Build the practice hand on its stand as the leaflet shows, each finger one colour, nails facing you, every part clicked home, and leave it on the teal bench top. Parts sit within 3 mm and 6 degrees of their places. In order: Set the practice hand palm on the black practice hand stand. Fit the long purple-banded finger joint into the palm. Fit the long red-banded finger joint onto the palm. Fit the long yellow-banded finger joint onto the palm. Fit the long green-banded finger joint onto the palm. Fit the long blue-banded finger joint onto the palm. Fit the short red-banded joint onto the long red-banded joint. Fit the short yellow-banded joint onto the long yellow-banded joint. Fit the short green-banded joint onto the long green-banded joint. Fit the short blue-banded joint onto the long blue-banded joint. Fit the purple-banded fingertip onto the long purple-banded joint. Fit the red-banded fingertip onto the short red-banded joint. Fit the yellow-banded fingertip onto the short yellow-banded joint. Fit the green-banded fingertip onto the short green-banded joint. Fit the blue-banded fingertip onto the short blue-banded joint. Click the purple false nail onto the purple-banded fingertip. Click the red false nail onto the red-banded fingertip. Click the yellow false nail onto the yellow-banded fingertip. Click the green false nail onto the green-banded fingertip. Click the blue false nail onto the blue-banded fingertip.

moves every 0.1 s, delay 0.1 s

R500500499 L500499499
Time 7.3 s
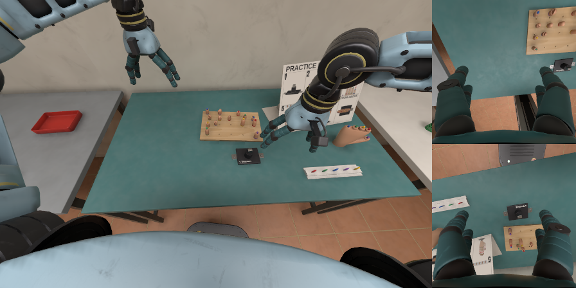C555 R550583309500600500400500509112t519434631i519566631m481566631r481434631e609512262 L451566357500600500600500491112t519566631i519434631m481434631r481566631e407523295

B504501495
B513502481
B525504463
L501502503 B535505448
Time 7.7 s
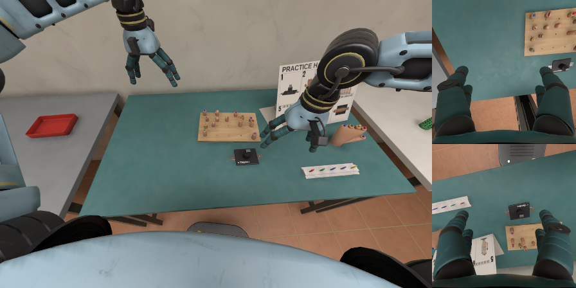C555 R550583310500600500400500509112t519434631i519566631m481566631r481434631e609513265 L451565358500600500600500491112t519566631i519434631m481434631r481566631e407523295

B542506438
B545506434
R501499498 B543505437
B537505446
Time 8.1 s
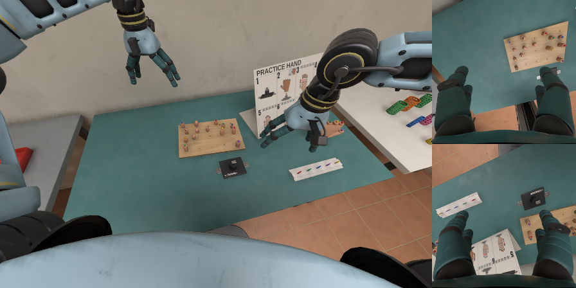C555 R550583309500600499400500509112t519434631i519566631m481566631r481434631e608512262 L451566357500600499600500491112t519566631i519434631m481434631r481566631e406523290

B527504459
B515502477
hold
hold
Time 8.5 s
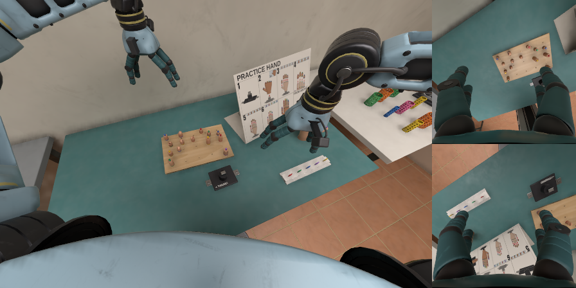C555 R550583308500600499400500509112t519434631i519566631m481566631r481434631e609512260 L450566356500600499600500491112t519566631i519434631m481434631r481566631e406523293

hold
hold
hold
hold
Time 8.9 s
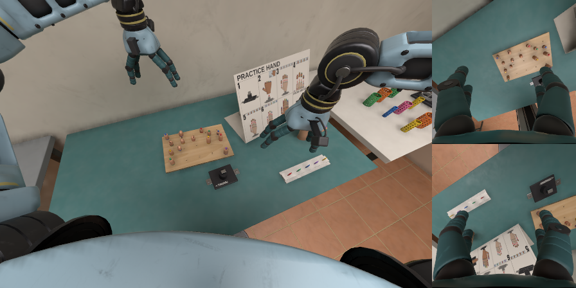C555 R550583309500600500400500509112t519434631i519566631m481566631r481434631e609513263 L451566357500600500600500491112t519566631i519434631m481434631r481566631e407523296

hold
hold
hold
hold
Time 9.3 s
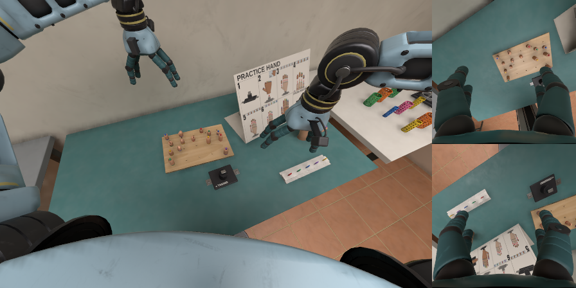C555 R550583309500600500400500509112t519434631i519566631m481566631r481434631e609512262 L451566357500600500600500491112t519566631i519434631m481434631r481566631e407523295

hold
R505498504t500512500i500488500m500488500r500512500
R512496509500498500500
R523499518500489500500t500511500i500489500m500489500r500511500e509514501
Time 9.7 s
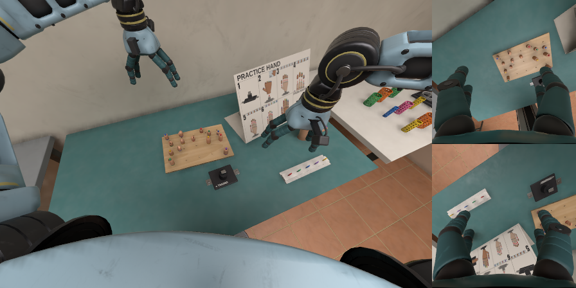C555 R551583310500600500400500509104t519441632i519560632m481560632r481440632e609513262 L451566357500600500600500491112t519566631i519434631m481434631r481566631e407523295

R533504526500479500500t500510499i500490499m500490499r500510499e513523504
R539510532500470500500t500511500i500490500m500490500r500510500
R542512534501464500500t500511500i500489500m500489500r500511500
R540512532501461499500t500510500i500489500m500489500r500511500
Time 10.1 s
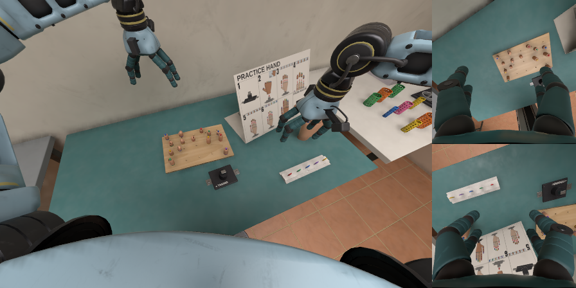C555 R562585320499600499402499482077t519454631i519548631m481548631r481452631e613519263 L451566357500600500600500491112t519566631i519434631m481434631r481566631e407523295

R538511531501460499500t500504500i500491500m500491500r500509500
R536511530501461499500t500504500i500496500m500496500r500504500
R536511529501461499500i500497500m500497500r500503500
R536511529502460499500t500510499i500488499m500488499r500512499
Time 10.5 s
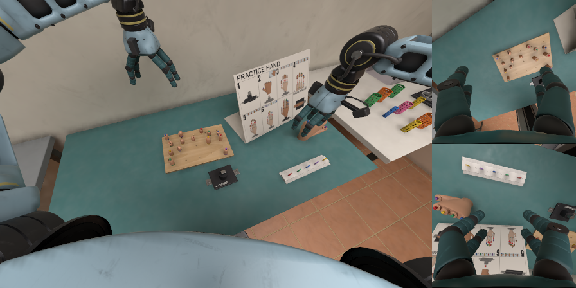C555 R576589331499600499421499438061t519461631i519539631m481539631r481461631e615525265 L451566357500600500600500491112t519566631i519434631m481434631r481566631e407523295

R536511529502460500500t500503499i500494499m500494499r500506499e495508512
R536511530502460500500t500499500i500501500m500501500r500499500
R537511531501461499500
R537512532501462499500
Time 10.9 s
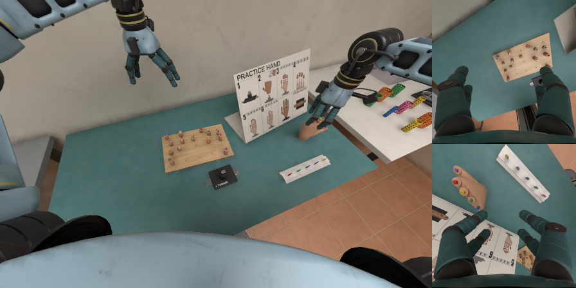C555 R589593342499600499460499409053t519465631i519534631m481534631r481466631e613528269 L451566357500600500600500491112t519566631i519434631m481434631r481566631e407523295

R537513531501464499500
R535514529502469499500
R530515525502475499500
R521517518502485499500
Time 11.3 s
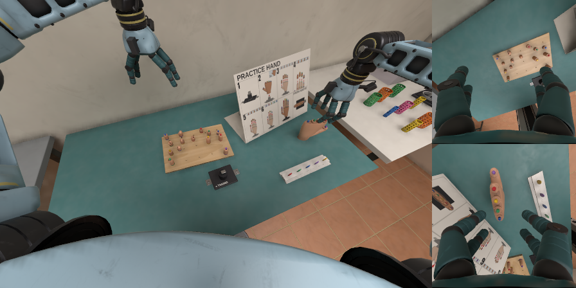C555 R602598353499600499500499400057t519463631i519537631m481537631r481463631e609533276 L451566357500600500600500491112t519566631i519434631m481434631r481566631e407523295

R512517510
R505512504501498499500
hold
hold
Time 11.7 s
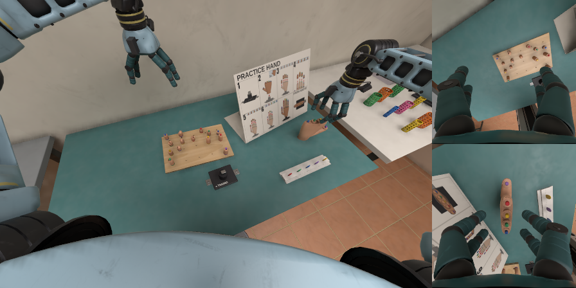C555 R606603357500600499510499401057t519463631i519537631m481537631r481463631e606537281 L451566357500600500600500491112t519566631i519434631m481434631r481566631e407523295

hold
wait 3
R499498498
hold
hold
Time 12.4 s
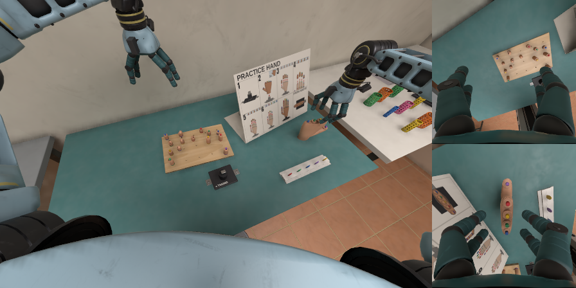C555 R606603357500600500510500401057t519463631i519537631m481537631r481463631e606538281 L451566357500600500600500491112t519566631i519434631m481434631r481566631e407523295

hold
R497503495500501500500
R494507493500502500500
R495514493
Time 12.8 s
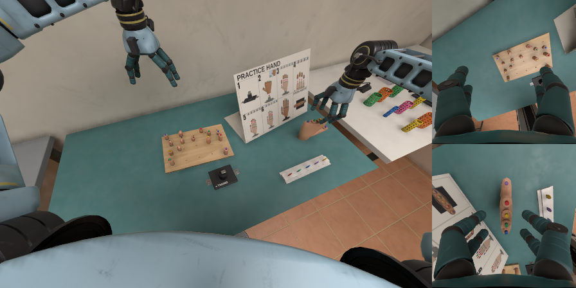C555 R606604356500600500509500400057t519463631i519537631m481537631r481463631e606537280 L451566357500600500600500491112t519566631i519434631m481434631r481566631e407523295

R497521496
R499527497
R499527499
R500522499
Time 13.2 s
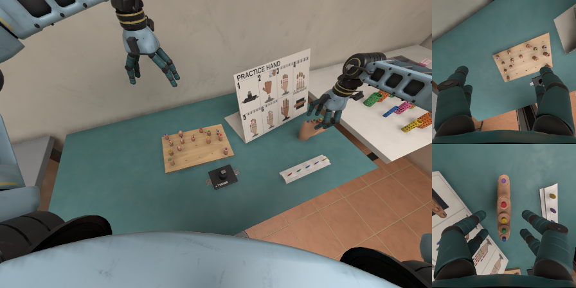C555 R605611355500600499508499400057t519463631i519537631m481537631r481463631e607540280 L451566357500600500600500491112t519566631i519434631m481434631r481566631e407523295

R500515499
hold
R499503498
hold
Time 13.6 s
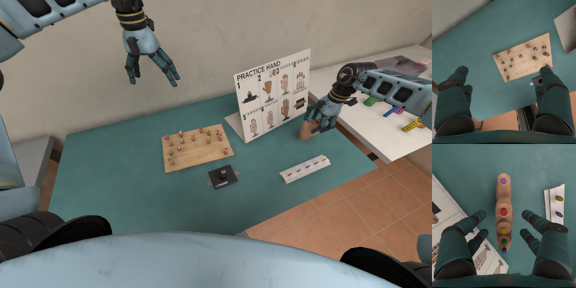C555 R605617355500600500508500400057t519463631i519537631m481537631r481463631e607543281 L451566357500600500600500491112t519566631i519434631m481434631r481566631e407523295

hold
R500499499
Rt500506500i500494500m500494500r500506500
Rt500512500i500488500m500488500r500512500
Rt500512500i500488500m500488500r500512500
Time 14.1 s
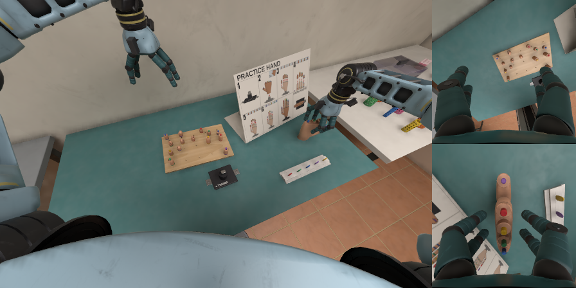C555 R605617355500600500508500400052t519466631i519535631m481535631r481465631e607543281 L451566357500600500600500491112t519566631i519434631m481434631r481566631e407523295

Rt500512500i500487500m500487500r500513500
Rt500503499i500497499m500497499r500503499
Rt500509498i500486496m500486496r500514496
Rt500505500i500494500m500494500r500506500
